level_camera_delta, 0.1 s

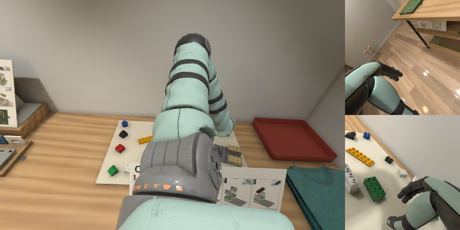R 130 561 531, -20 98 -6, -30 0 96, 37, tips 13 16 104, 20 66 105, 6 66 105. L -296 524 -210, 5 100 -1, 99 -5 -11, 81, tips 13 10 103, 18 -89 104, 3 -89 105. Base. Head -84 38. Camera 1445, 4 62 78, 100 -7 0

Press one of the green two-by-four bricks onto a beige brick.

R455502514500527500504t500495500i500501500m500501500 L500500500 B500500500
